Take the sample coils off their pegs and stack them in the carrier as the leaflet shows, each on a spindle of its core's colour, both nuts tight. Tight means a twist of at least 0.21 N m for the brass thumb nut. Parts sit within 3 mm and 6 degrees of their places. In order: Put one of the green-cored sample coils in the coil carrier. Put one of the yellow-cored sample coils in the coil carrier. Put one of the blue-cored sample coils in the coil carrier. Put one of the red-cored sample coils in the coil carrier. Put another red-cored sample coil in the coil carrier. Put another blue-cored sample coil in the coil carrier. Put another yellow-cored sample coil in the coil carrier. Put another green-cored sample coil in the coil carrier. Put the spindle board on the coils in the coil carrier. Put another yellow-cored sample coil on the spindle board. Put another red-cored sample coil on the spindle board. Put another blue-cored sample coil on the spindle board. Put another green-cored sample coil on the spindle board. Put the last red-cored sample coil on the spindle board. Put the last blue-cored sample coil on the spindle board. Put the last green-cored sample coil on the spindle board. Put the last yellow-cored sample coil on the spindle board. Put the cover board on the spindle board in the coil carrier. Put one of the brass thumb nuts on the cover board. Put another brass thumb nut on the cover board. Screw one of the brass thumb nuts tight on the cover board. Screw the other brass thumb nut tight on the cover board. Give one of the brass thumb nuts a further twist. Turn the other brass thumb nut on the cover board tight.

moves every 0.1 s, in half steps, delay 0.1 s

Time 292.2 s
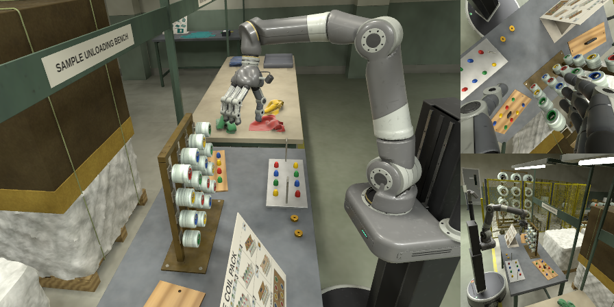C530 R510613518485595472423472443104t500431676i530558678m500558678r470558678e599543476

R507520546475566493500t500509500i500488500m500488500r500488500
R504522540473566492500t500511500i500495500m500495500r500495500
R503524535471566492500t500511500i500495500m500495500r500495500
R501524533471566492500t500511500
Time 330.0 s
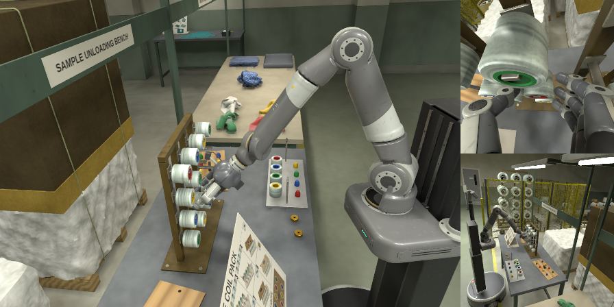C530 R468672477428569491513526596067t500454676i530543678m500545678r470544678e582548476

hold
hold
Rt500505500i500495500m500495500r500495500
R500498498t500512500i500488500m500488500r500488500
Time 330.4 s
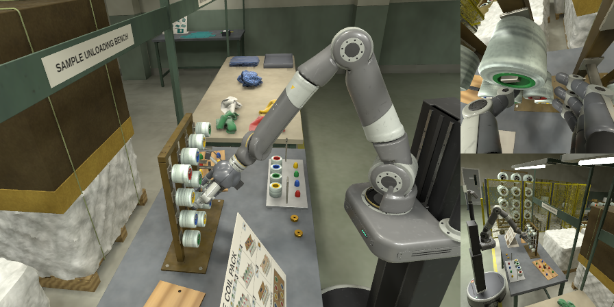C530 R468671477428568492513526596067t500454676i530543678m500545678r470544678e581548475

R500496500t500512500i500488500m500488500r500488500
Rt500502500i500498500m500499500r500498500
R500496500t500507498i500498499m500497499r500498499
R502496498t500514496i500495498m500492498r500495498
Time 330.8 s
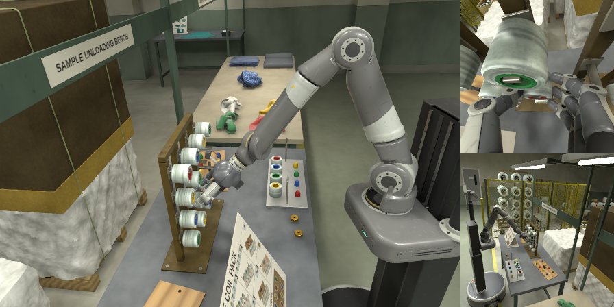C530 R468671477428568492513526596053t500462676i530534678m500538679r470534678e582548475

R507494497499498496500t500520494i500491497m500488497r500491497
R511490498498498491500m500487497
R513490498498498491500t500519495i500489498m500482497r500492499e520498520
R511496498499498494500t500518495m500482496
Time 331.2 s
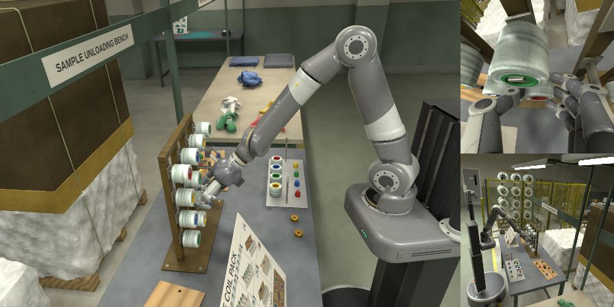C530 R469669477430571491513526596048t500467675i530532677m500539678r470530676e584548477

R507498497499498494500t500517495r500494499
R506496501499498494500t500516495i500491498m500483496r500495499
R505494503499498496500t500515496m500484497r500496499
R507496497499498496500t500514496i500492498e503496495
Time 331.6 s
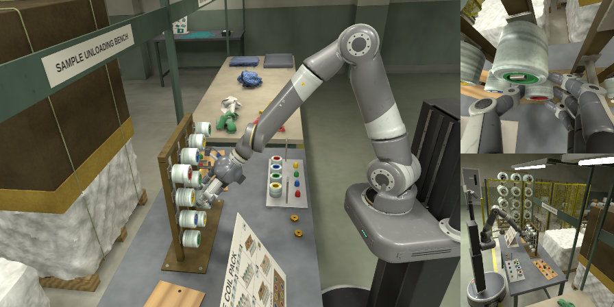C530 R472668477434574489513526596048t500467675i530531678m500538679r470529677e587548482

R507498497499498494500t500514497m500485497e504496493
R512498502500498492500t500513497e499494475
R516496501498498487500i500493499r500497500e497490454
R517492497499496485500m500486497e497490454
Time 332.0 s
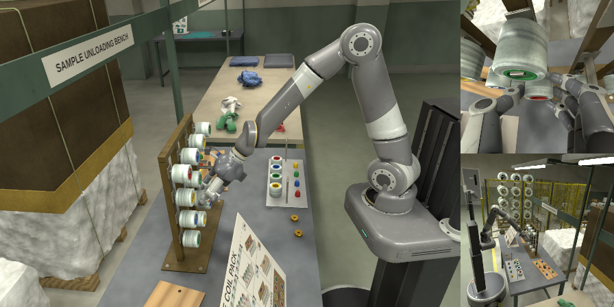C530 R474668477438577487513526596048t500466675i530531677m500538679r470529677e588547479

R521492498497496483500e500492461
R526488501496494479500t500513497e501494465
R533484509495498474500t500512497i500494498r500498499
R537482520493508476500
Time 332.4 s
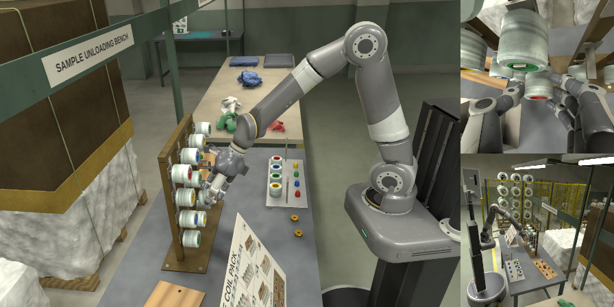C530 R479666477450585483514527595049t500466675i530531678m500538679r470529677e588545471

R545484542486520479500m500487497
R557486569480530478500
R570492588477536475500
R576496597473540474500
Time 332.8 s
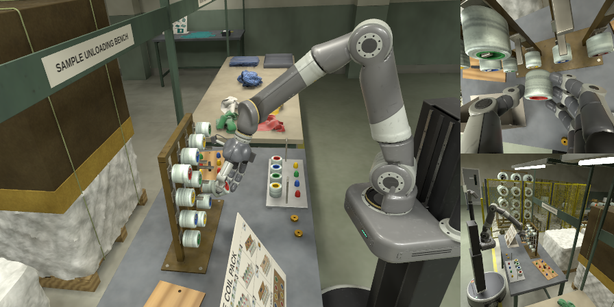C530 R491663488462590480535534587049t500466675i530531677m500538679r470529677e591544469

R578500599473544474500
R580504598471544472500
R583510594471544472500
R582514590471546474500
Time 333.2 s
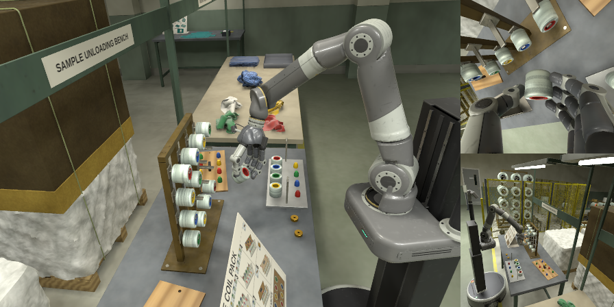C530 R509663509473592472568539562049t500466675i530531677m500538679r470529677e591544475

R576516577472542476500
R565516562475536481500
R554516548481530484500
R542514535484524487500
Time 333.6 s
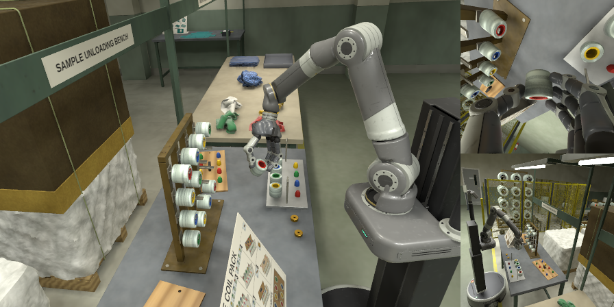C530 R525666524477589461588536530049t500466675i530531677m500538679r470529677e589548484

R537512530486520489500
R543516531484522487500
R548518534482526486500e498518540
R552522535480528486500
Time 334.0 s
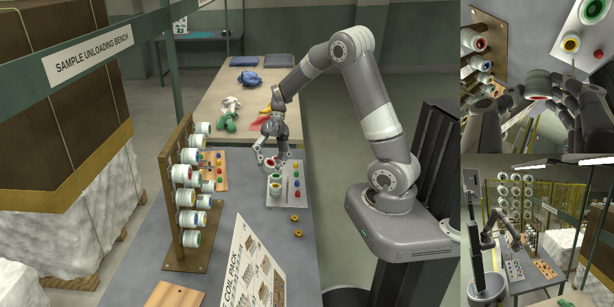C530 R534670531478586454595529510049t500466675i530531677m500538679r470529677e587551491

R562530535475534483500
R576544538469542480500
R587558536466546477500
R591570525466546477500
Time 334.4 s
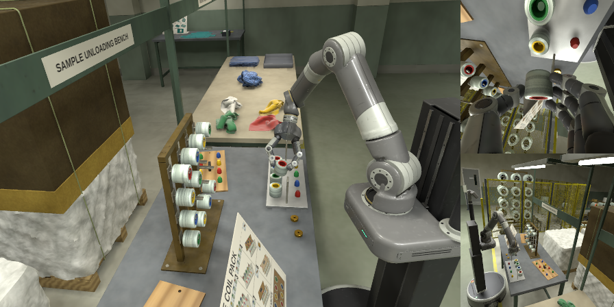C530 R550678539475579444596514477049t500466675i530531677m500538679r470529677e586557503

R579576512471536482500
R557574499482522490500
R536564495493510494500e502536539
R517548495
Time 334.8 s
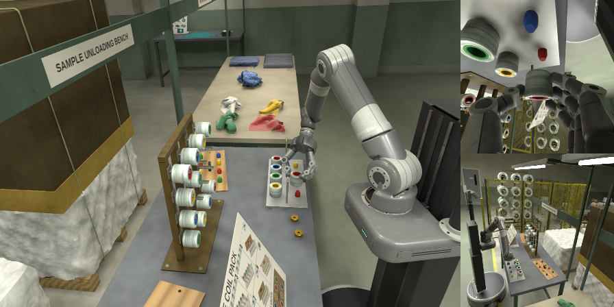C530 R565694540469570436589497454049t500466675i530531677m500538679r470529677e585570518

R507532497
R500514500
hold
hold
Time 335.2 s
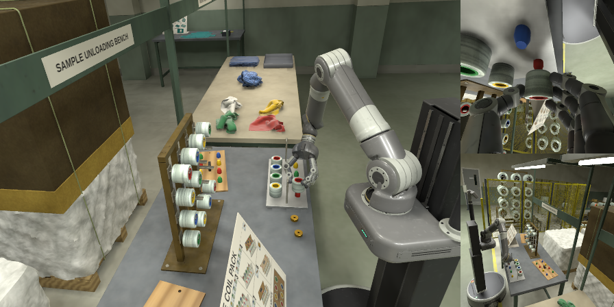C530 R566700540469571436589497454049t500466675i530531677m500538679r470529677e585574522

R500510502500500502500
R499524504
R500528502
R500526500
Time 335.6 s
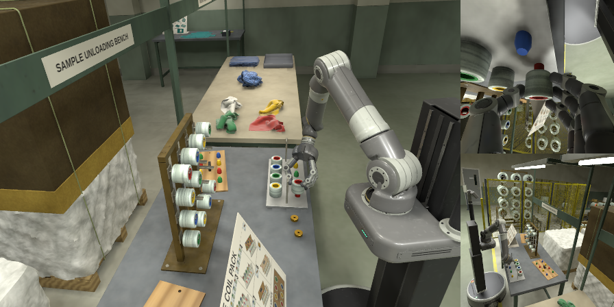C530 R566703540469570436589497454049t500466675i530531677m500538679r470529677e585576524

R500524500
R502522500
hold
R500502500
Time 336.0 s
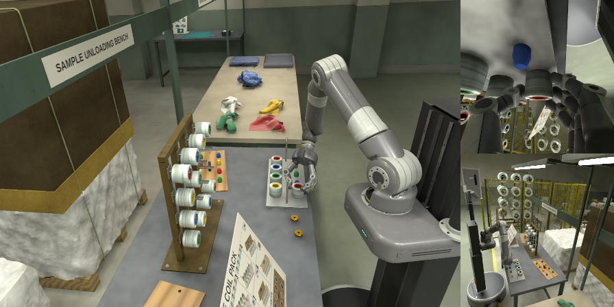C530 R566708540469570436589497454049t500466675i530531677m500538679r470529677e584580527

hold
hold
R500500500498500500500t500509498i500495499m500489498
Rt500503500i500498500m500496500r500499500
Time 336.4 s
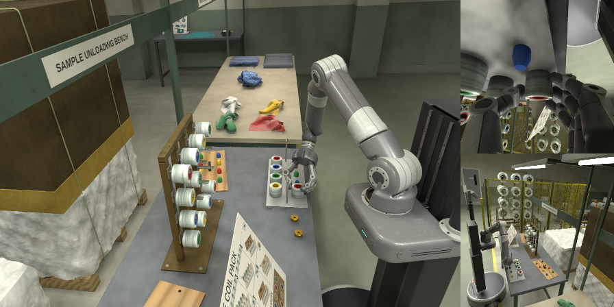C530 R566708540469570436589497454049t500466675i530531677m500538679r470529677e583580527

Rt500499500i500501500m500501500r500501500
Rt500498500i500502500m500502500r500502500
R500502500t500497500i500504500m500503500r500504500
Rt500496500i500504500m500504500r500505500
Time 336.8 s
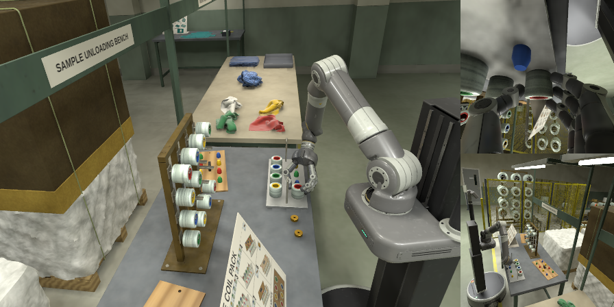C530 R566708540469570435589497454053t500464676i530533678m500540679r470530677e583580527

Rt500491500i500510500m500508499r500512500
Rm500505499r500511501
Rt500493500i500507500m500501499
Rm500498500
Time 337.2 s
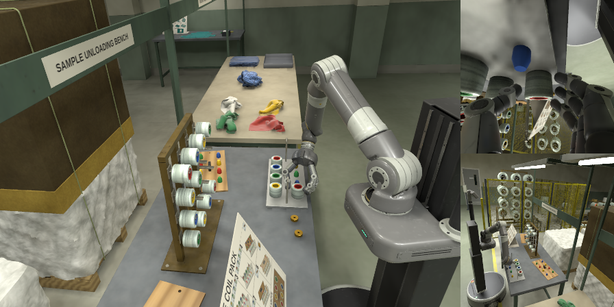C530 R566709540469570435589497454066t500457676i530542678m500546678r470541678e583581527

Rr500502500
R500498500
R500494500
R502478498
R503460496
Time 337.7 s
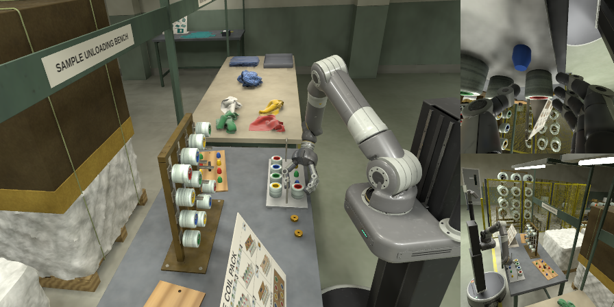C530 R566708541469570435589497454067t500454676i530544678m500544678r470544678e584580527

R500432498501498504500
R493410496504496509500
R471398490506492520500
R447396481508486532500e537440450
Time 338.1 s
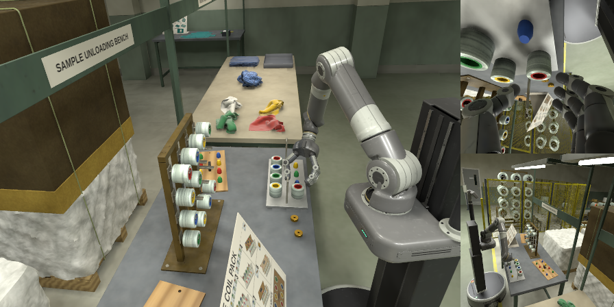C530 R566697540468570436589499454067t500454676i530544678m500544678r470544678e587570520

R421408476512480543500
R404426470514478550500
R390452461517476557500
R384474458520474563500
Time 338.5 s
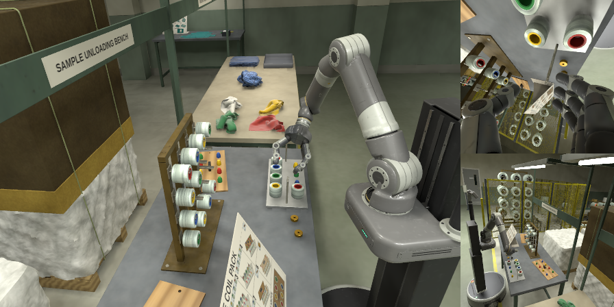C530 R552676536457566438590527466067t500454676i530544678m500544678r470544678e592559509

R386498456519474565500
R389516455519474567500
R391536453521472568500e483552556
R395552452521474566500e478570569
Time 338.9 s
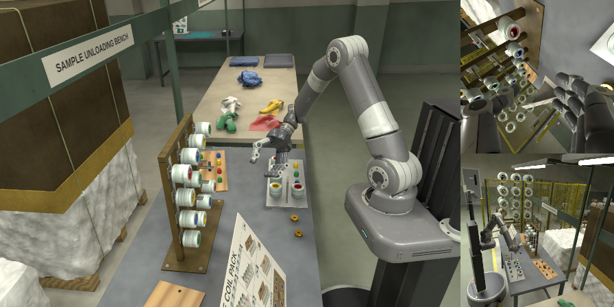C530 R524672526441549436568573494067t500454676i530544678m500544678r470544678e590562512

R400564449520476563500
R403570446519478559500
R404566448514484550500
R410556449512488539500
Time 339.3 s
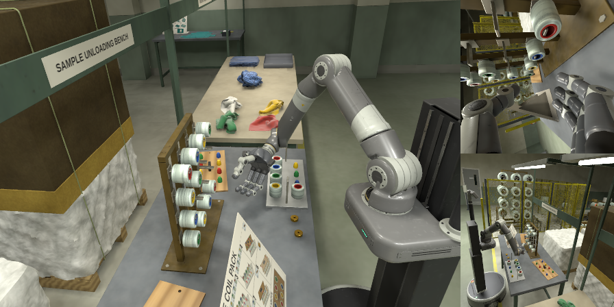C530 R501684514436531429526595518067t500454676i530544678m500544678r470544678e584580527

R425538458509496524500
R439522467505506515500
R451510478504520511500
R457508483502532509500
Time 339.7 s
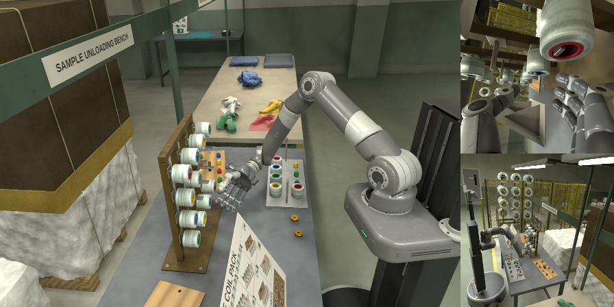C530 R486692506435522427505597525067t500454676i530544678m500544678r470544678e575594532

R462506488502534509500
R467506493501530506500
R472504498501526504500
R478504500501520504500
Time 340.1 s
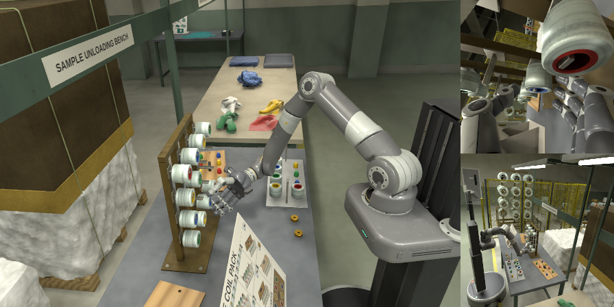C530 R475694503419517444503597526067t500454676i530544678m500544678r470544678e575594532

R488502498500512502500
R496502499
hold
hold
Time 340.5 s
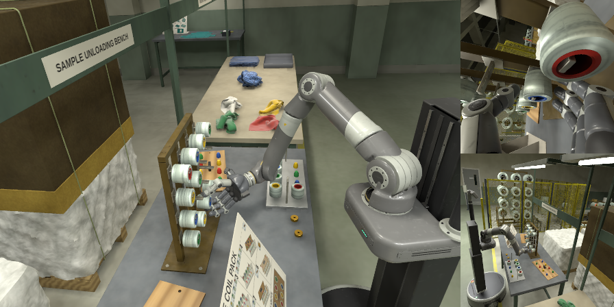C530 R472694503414516452503597525067t500454676i530544678m500544678r470544678e575595532

hold
hold
R502502500
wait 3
R500498500t500508500i500492500m500491500r500492500
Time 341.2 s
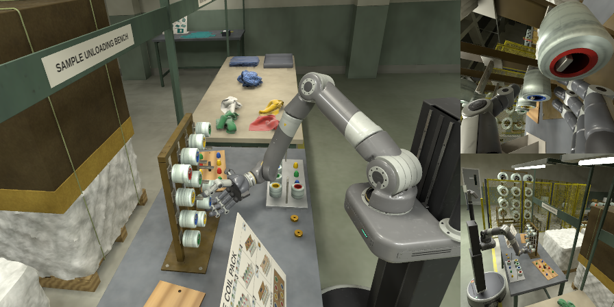C530 R472694503414516452504597525067t500454676i530544678m500544678r470544678e575595532

Rt500512500i500488500m500488500r500488500
R500498500t500512500i500488500m500488500r500488500
R500496500t500503500i500499500m500498500r500499500
Rt500508498i500499499m500495498r500498499
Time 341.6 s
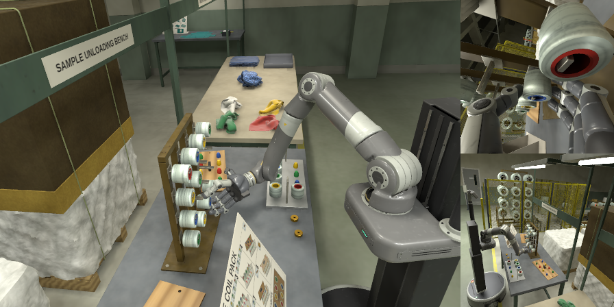C530 R472694504414516452504597525050t500462676i530533678m500536679r470533678e575595532

R500496498t500516495i500495498m500490497r500495498
R506492499500494500500t500520494i500491498m500486497r500491498
R514490501500490498500m500485497e510490500
R524492505499482496500t500519495i500490499m500479496r500491499e510490500
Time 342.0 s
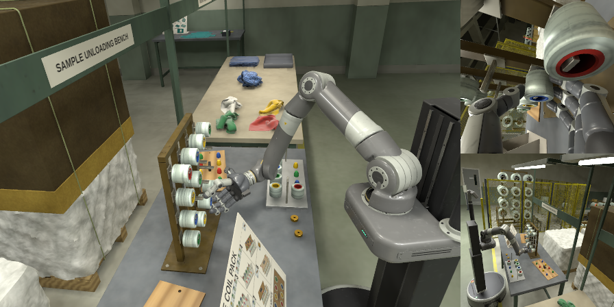C530 R473693503415516450503597526048t500467675i530531677m500539678r470531677e576594532

R532494504499474494500t500518495e506492499
R537494510500470492500t500517495i500491498r500492498
R542494513500468492500i500493498m500481495r500494498
R547494518498472491500t500515496i500494499m500482496r500495499
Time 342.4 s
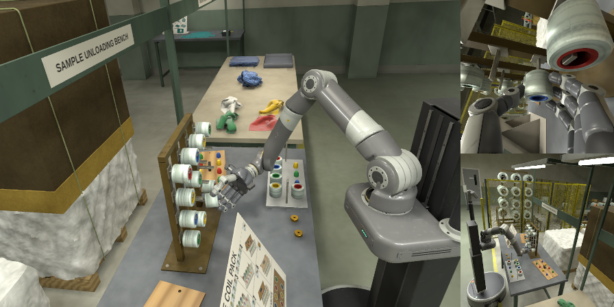C530 R479692504425520437504597526048t500466675i530530677m500538679r470529677e577592532

R552492527498480491500m500483496r500496499
R569488541495492485500t500514497i500495499
R587484556489500473500t500513497
R597484567484504458500r500496499
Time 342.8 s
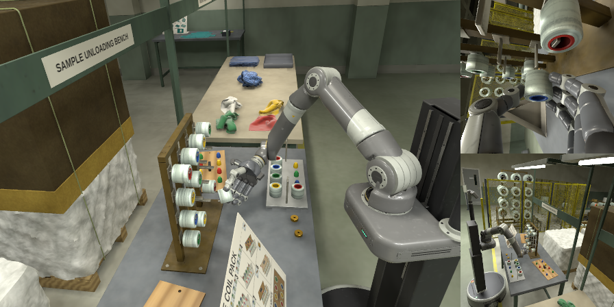C530 R495690511437525427512597523048t500466675i530530678m500537679r470529677e580589532

R601488576483508443500t500513497m500484497
R601490578483512435500
R603492578483516433500i500496499r500497500
R604496578485522432500
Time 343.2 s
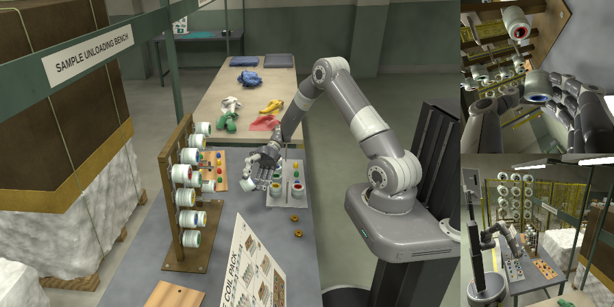C530 R517687527445541427553584508048t500466675i530530677m500537679r470529677e585580528

R605500576490526431500
R606504573491528433500t500512497r500497499
R608508569493530435500m500485497
R609512567494534438500e499496496
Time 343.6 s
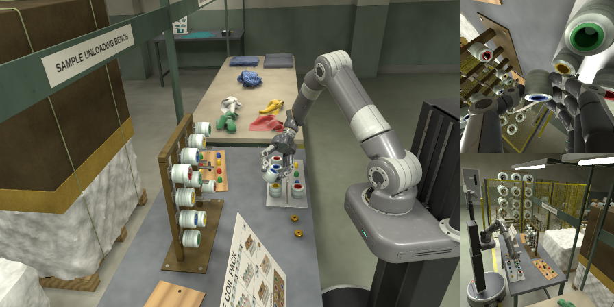C530 R538688542455559433584553490048t500466675i530530677m500537679r470530678e585575523

R608518563496536438500t500511497e496500499
R597526554499536445500
R581534545501532453500
R550538526500522467500
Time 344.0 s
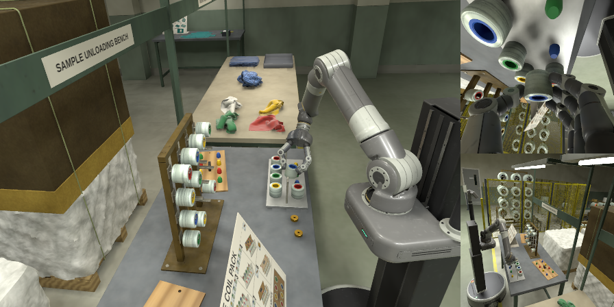C530 R564694557469575442592508461048t500465675i530530677m500537679r470529677e584575523

R522536511502510482500
R505522503502504492500
hold
hold
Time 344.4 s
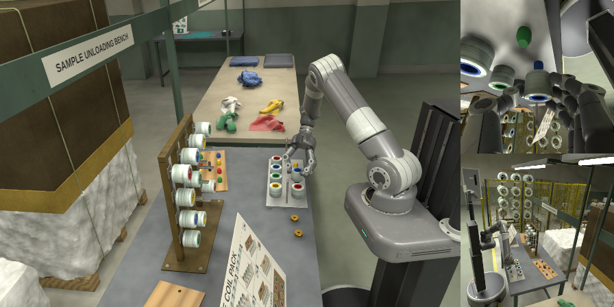C530 R568700559473578444588497453048t500465675i530530677m500537679r470529677e581579525

hold
R500512498502500498500
R500524498
R500528498502500500500
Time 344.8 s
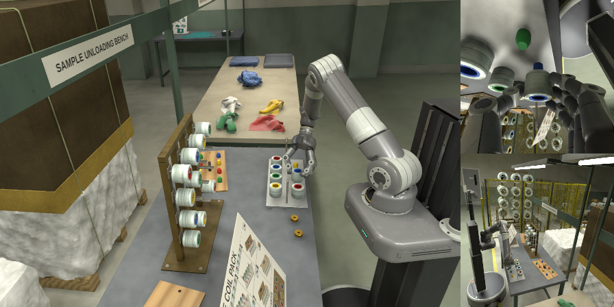C530 R569702559474579445588497453048t500465675i530530677m500537679r470529677e580579525

R502528500
R500526500
R500520500
R500510498
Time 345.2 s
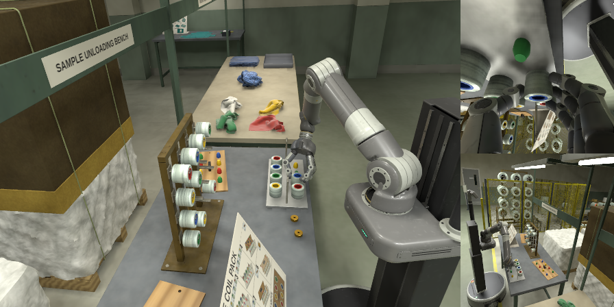C530 R569708559474579445588497453048t500465675i530530677m500537679r470529677e579583527

R500502500
hold
R500500500
Rt500509498i500497499m500489497r500498499
Rt500503500i500499500m500496500r500499500
R500502500t500499500i500501500m500501500r500501500
Rt500498500i500502500m500502500r500502500
R500496500t500497500i500504500m500503500r500504500
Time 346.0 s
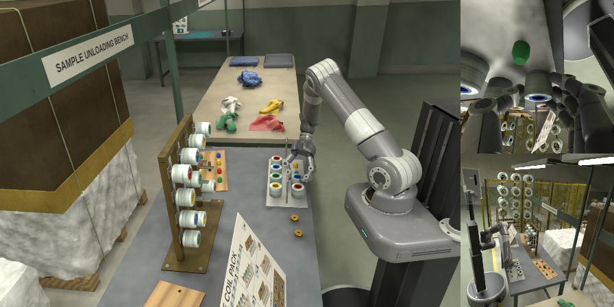C530 R569709559473580446588498453050t500465676i530530677m500538679r470530677e579583527

R502480498t500496500i500505500m500504500r500505500
R503460496t500490500i500511500m500508499r500512500
R506432491t500492500i500510500m500504499
R507412485
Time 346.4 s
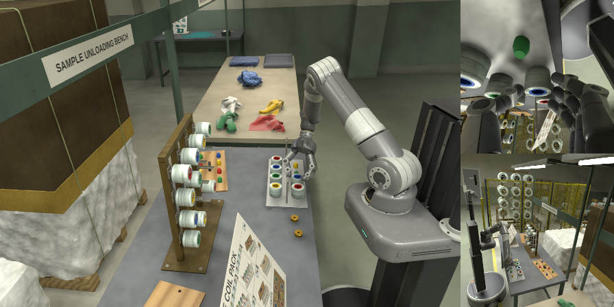C530 R569706559473580446588497453057t500461676i530535678m500542679r470534677e580580525

R507410475496500499500
R506416462492504498500m500499500r500502501e525448458
R502416449481514494500e526454462
R497412436465524491500
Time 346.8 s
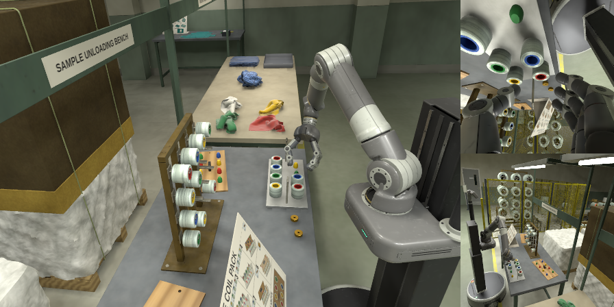C530 R570685553473579445587496452067t500455676i530543677m500545678r470543678e584568515

R485418425453532488500i500501501
R472428417446540485500
R459446412440542484500
R448464412438542485500
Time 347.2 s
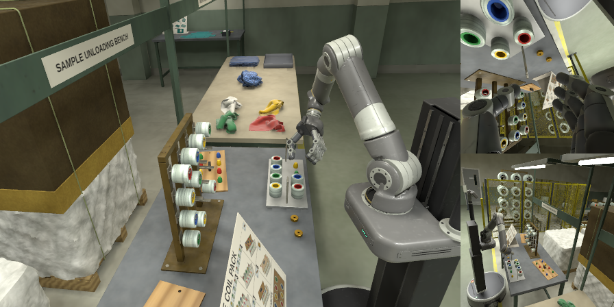C530 R567667537464563431572472436066t500454676i530544678m500544678r470544678e587561509

R440482414440544486500
R432496413440544484500
R422510411440544484500
R413524415442544486500
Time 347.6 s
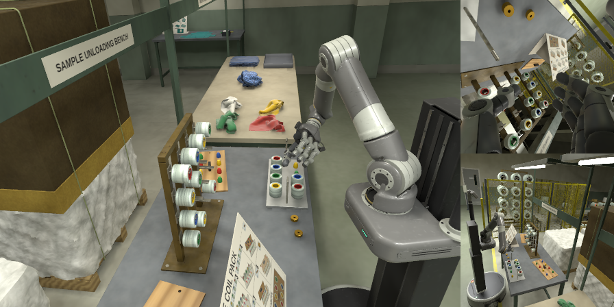C530 R554661518445535425545436437066t500454676i530544678m500544678r470544678e583561507

R408534420446540487500
R406542422450538486500e426546493
R405548426456536487500
R406554430460534488500
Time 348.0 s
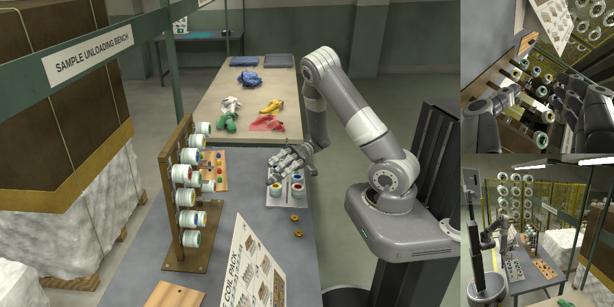C530 R533667500425512435520411460066t500454676i530544678m500544678r470544678e568570506

R403558437462532488500
R402562441466528489500
R401564445469526490500
R400564449473522491500e428564441
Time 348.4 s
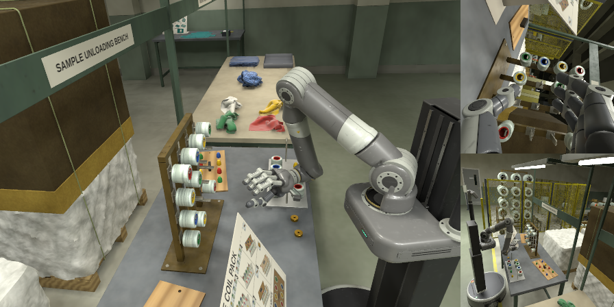C530 R511679487413502451506401485066t500454676i530544678m500544678r470544678e548584499

R399564455483516492500e439558437
R401558466491512496500
R409540477
R418522492498504498500
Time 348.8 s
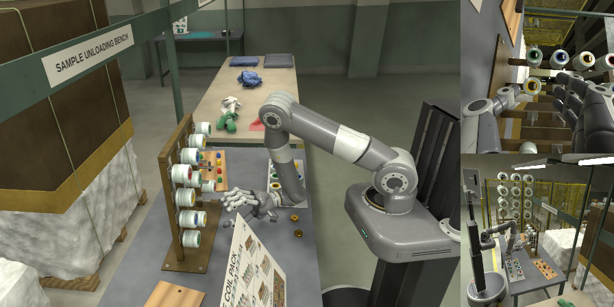C530 R488692478408499461501400499066t500454676i530544678m500544678r470544678e534598486

R432508503
R444504505
R456502505
R469502504
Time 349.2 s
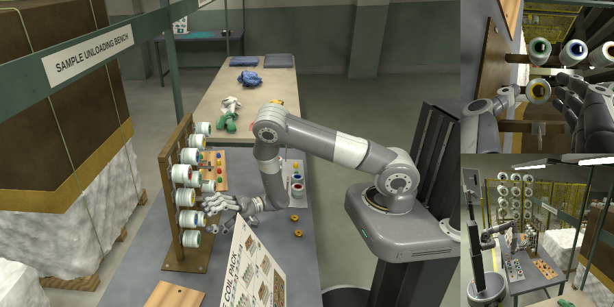C530 R473695478408499462501400501066t500454676i530544678m500544678r470544678e529602475

R483502503
hold
hold
hold
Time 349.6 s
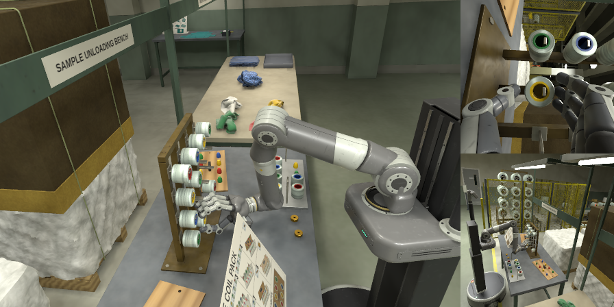C530 R468696478407500462500400500066t500454676i530544678m500544678r470544678e528602473

R500498500t500508500i500491500m500491500r500491500
Rt500512500i500488500m500488500r500488500
R500498500t500512500i500487500m500488500r500488500
R500498500t500500499i500501499m500499499r500501499
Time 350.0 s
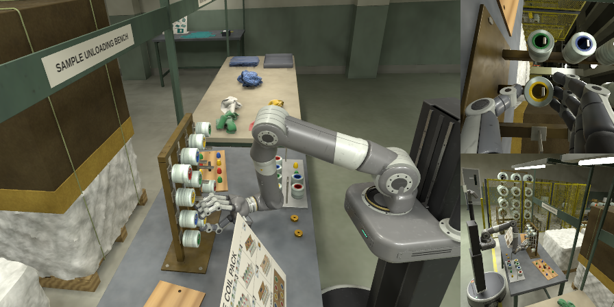C530 R468695478407500463500400500057t500459676i530538679m500539679r470538678e528602472

Rt500505498i500501499m500496498r500501499
R502498500t500514496i500497498m500492497r500497498
R508492500t500519495i500492498m500489498r500492498
R516488499m500488498e504488499
